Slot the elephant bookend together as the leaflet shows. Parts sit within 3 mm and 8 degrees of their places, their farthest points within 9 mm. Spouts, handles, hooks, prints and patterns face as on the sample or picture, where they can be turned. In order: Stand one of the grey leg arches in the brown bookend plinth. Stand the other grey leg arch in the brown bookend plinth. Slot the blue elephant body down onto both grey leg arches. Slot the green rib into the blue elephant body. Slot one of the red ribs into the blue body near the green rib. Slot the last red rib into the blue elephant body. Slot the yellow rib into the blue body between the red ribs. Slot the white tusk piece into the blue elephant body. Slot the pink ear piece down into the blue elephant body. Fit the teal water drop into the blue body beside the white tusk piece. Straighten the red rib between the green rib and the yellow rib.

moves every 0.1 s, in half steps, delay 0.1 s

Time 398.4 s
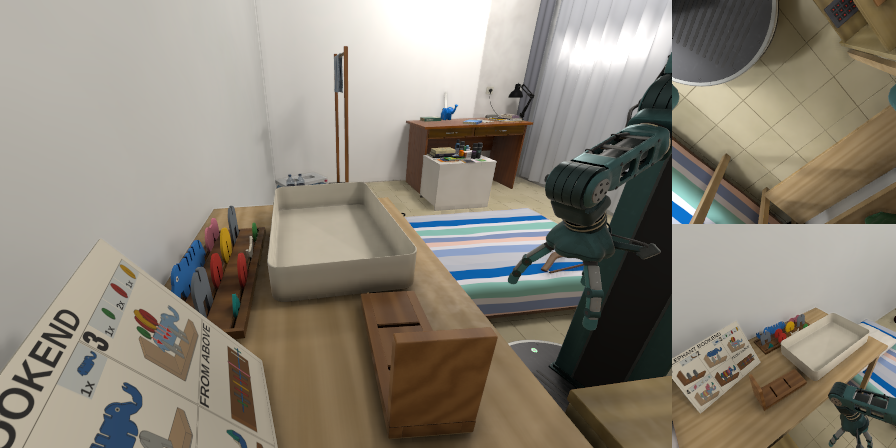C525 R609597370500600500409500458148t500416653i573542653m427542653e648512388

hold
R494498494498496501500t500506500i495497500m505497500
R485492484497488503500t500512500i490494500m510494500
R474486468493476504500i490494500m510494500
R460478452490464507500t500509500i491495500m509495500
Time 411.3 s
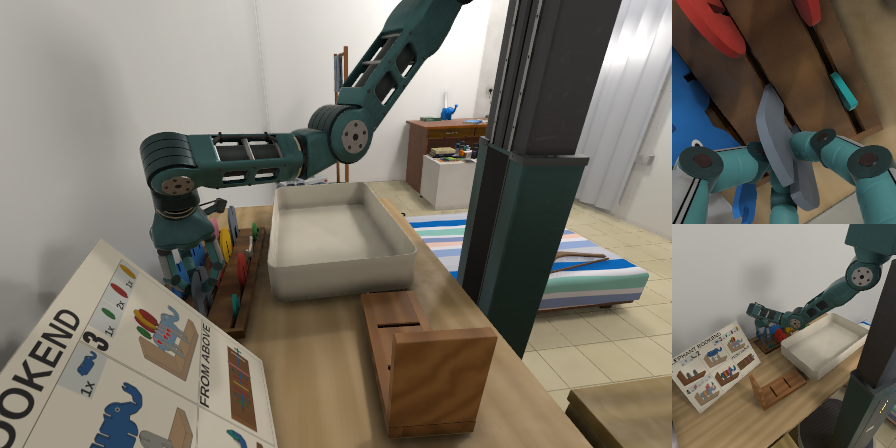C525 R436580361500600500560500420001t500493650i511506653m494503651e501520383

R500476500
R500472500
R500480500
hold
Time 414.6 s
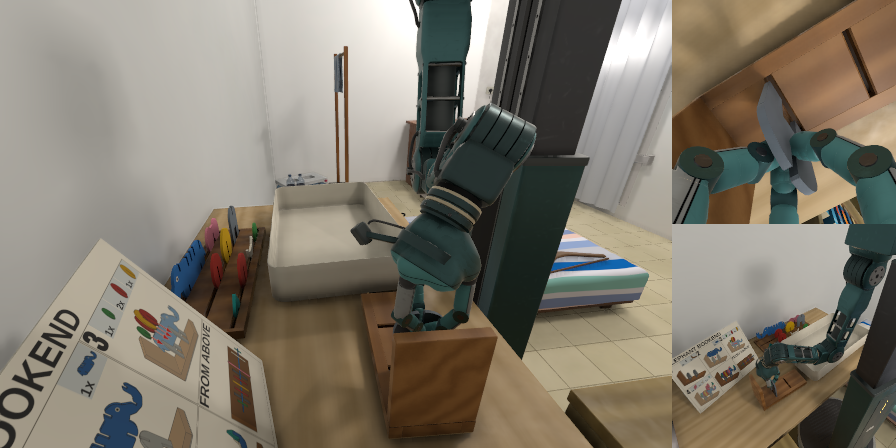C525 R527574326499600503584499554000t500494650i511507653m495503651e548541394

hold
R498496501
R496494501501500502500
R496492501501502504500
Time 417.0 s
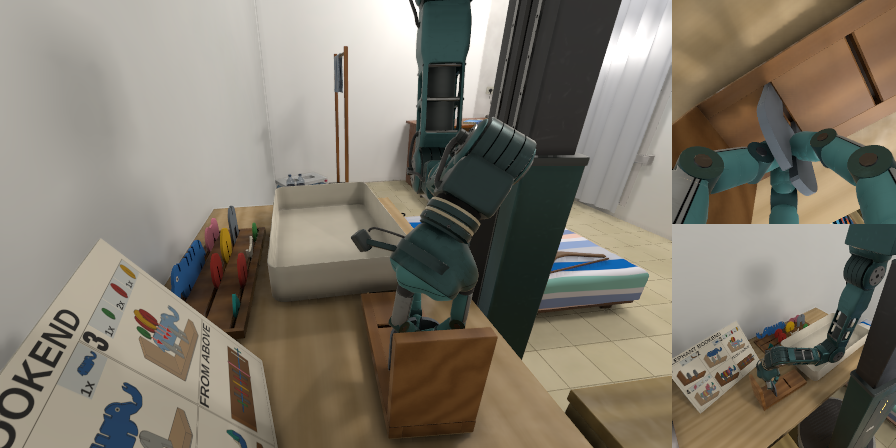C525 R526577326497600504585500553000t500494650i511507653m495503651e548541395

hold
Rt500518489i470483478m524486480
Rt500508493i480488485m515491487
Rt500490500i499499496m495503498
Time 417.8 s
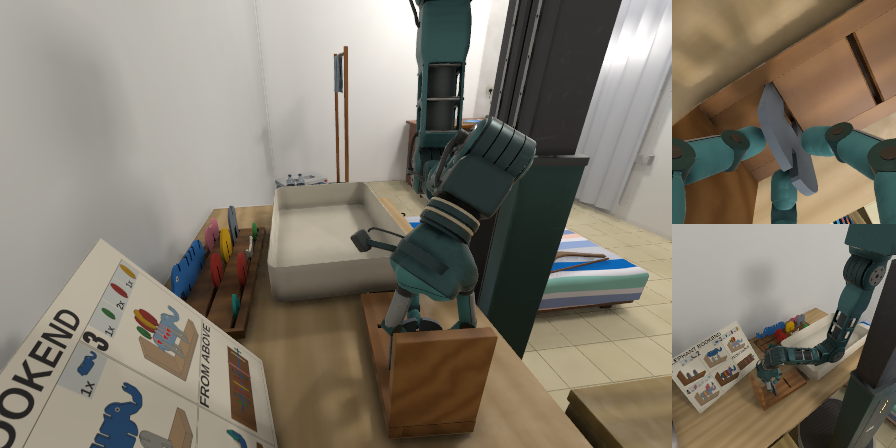C525 R526577326497600504585500553039t500473652i524514652m476514652e548541395

Ri502501500m498501500
R500498500
R500486500
R499468502
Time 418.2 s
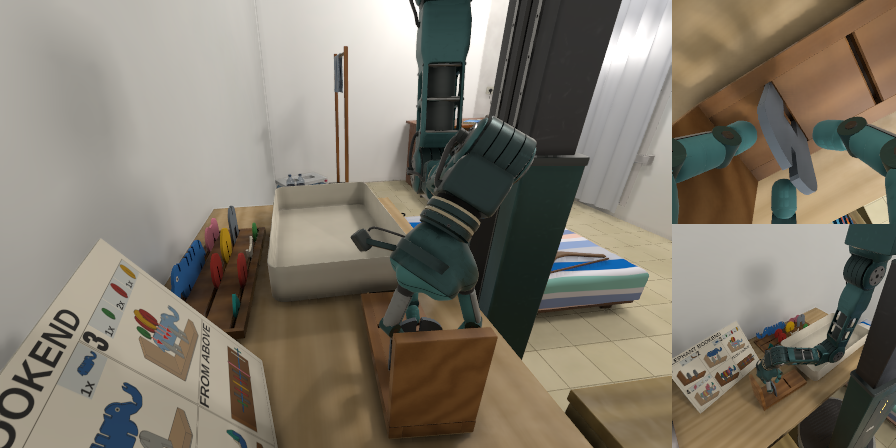C525 R526576326497600504584500553044t500470653i527515652m473515652e548541395

R494446506500502500500
R486432517500506500500
R466438538500514500500
R445456561500524500500
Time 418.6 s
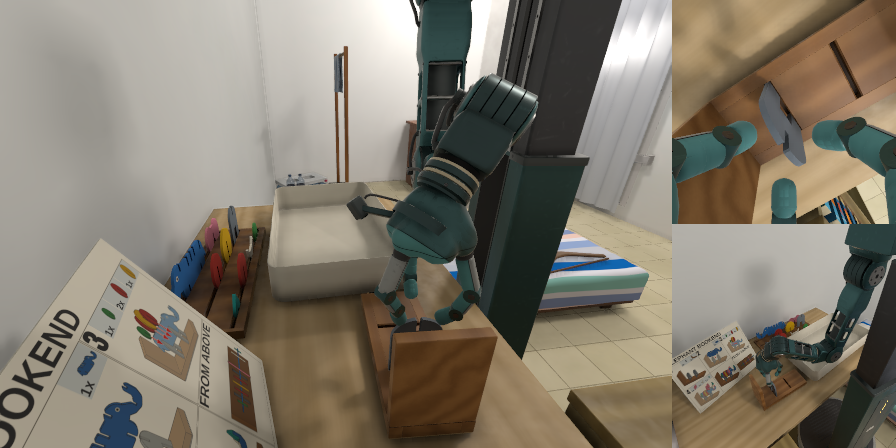C525 R522564330497600503587501549044t500470653i527515652m473515652e547540392

R433478575500530500500
R430494580500530500500
R430502580500530500500
R430504580501530502500
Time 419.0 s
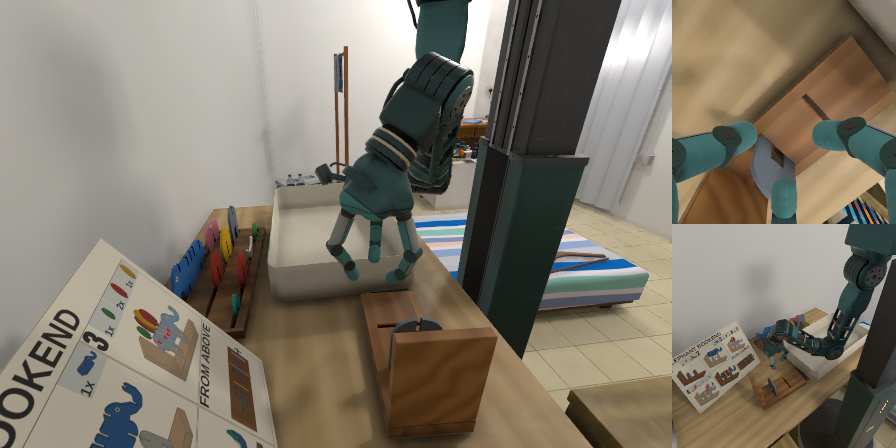C525 R508561346499600503596500529044t500470653i527515652m474515652e544542400

R428502580501532502500
R428502580501532502500
R428502579501530502500
R430502578501530502500
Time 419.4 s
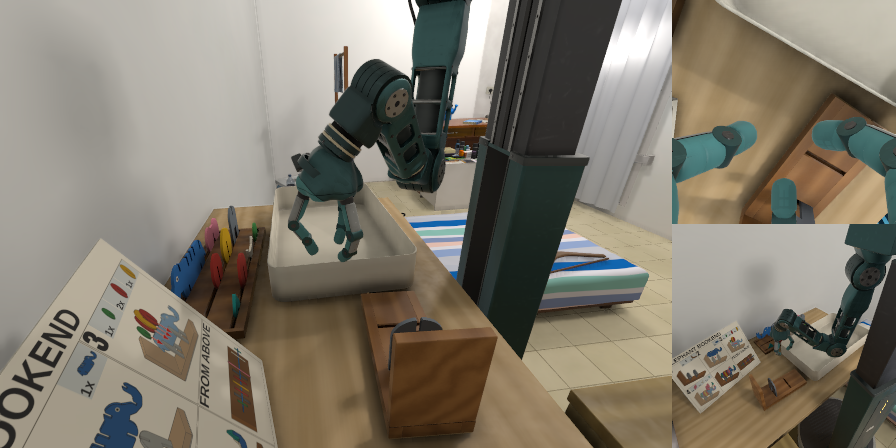C525 R493561363499600503600501506044t500470653i527515652m474515652e543543406

R430502580499530502500
R430502580499530502500
R428502579500532500500
R428502579500532500500
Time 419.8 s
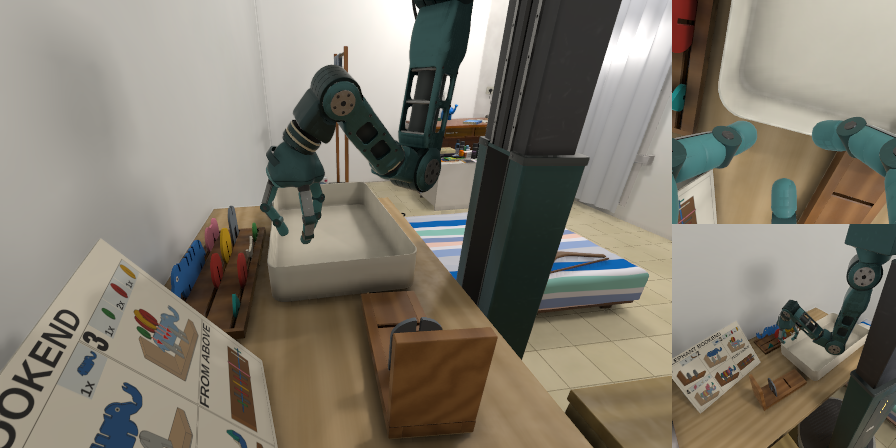C525 R478562380500600502599501483044t500470653i527515652m474515652e539542408

R428502579501530502500
R428502579501530502500
R428500579501530502500
R428500579501530502500
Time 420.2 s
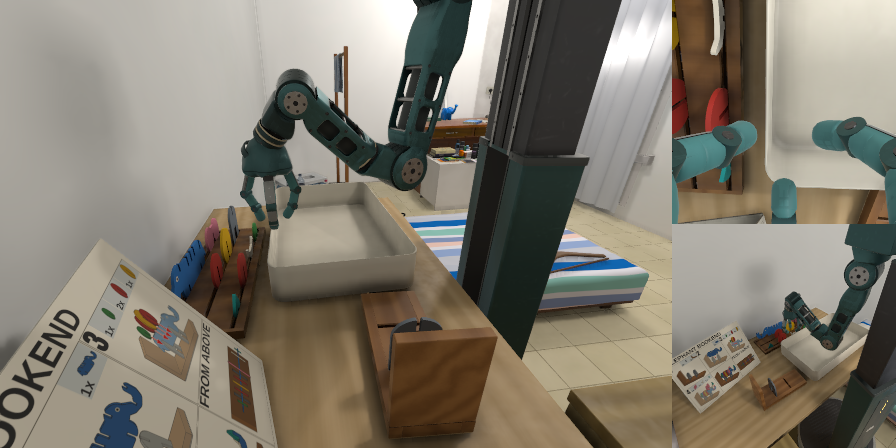C525 R462562397500600501592501461044t500470653i527515652m474515652e531541409

R430502578501530502500
R428502580501532502500
R428500580500532500500
R428500579500530500500
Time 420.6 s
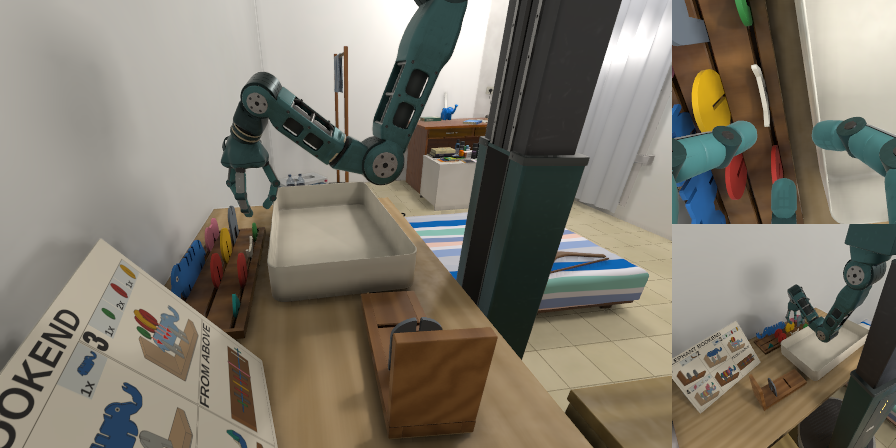C525 R445563417500600500579500439044t500470653i527515652m474515652e518537411

R428500579501530502500
R432502577501530502500
R436504572501528502500
R445506561501524502500
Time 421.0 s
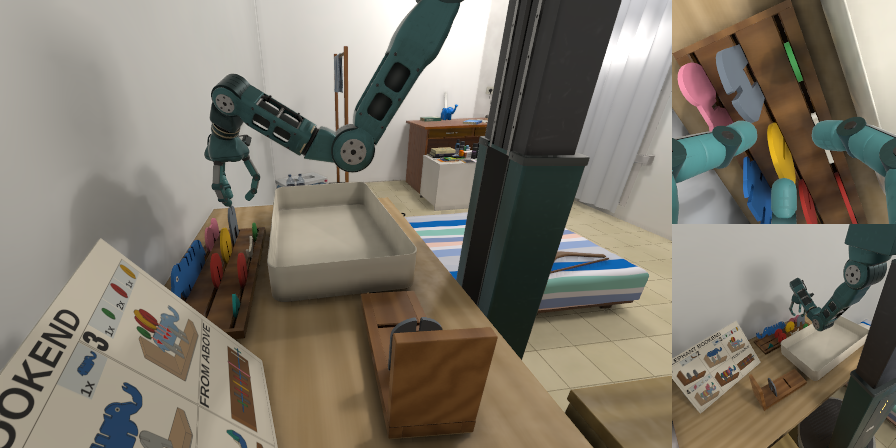C525 R433563431500600500566500425044t500470653i527515652m474515652e505531416

R464512540501516502500
R481518520501508502500
R494514506
hold
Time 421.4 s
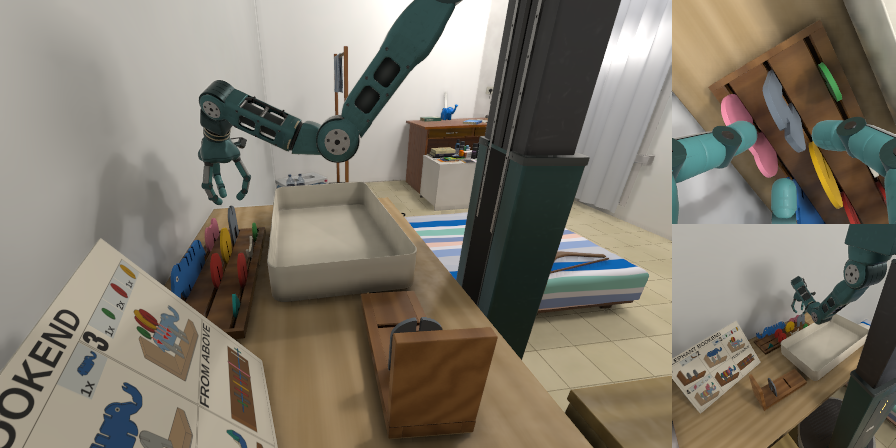C525 R427566437500600500560500420044t500470653i527515652m474515652e501528419

hold
R500500500500500500500
R500502500t500503500i498499500m502499500
R498512501t500506500i496498500m504498500
R496524499500502500500
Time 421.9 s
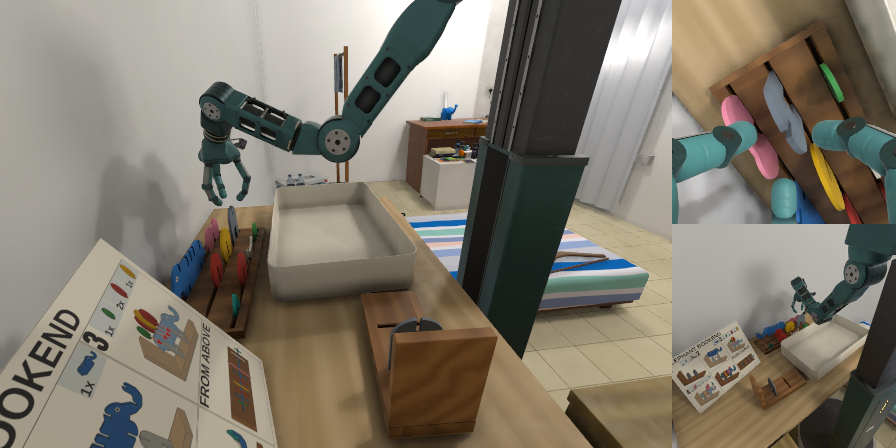C525 R427567437499600500560500420040t500473653i525515652m475515652e501528419

R498538499t500506500i496498500m504498500
R498546501t500506500i496498500m504498500
R500546500t500505500i496498500m504498500
R500540500t500506500i496498500m504498500
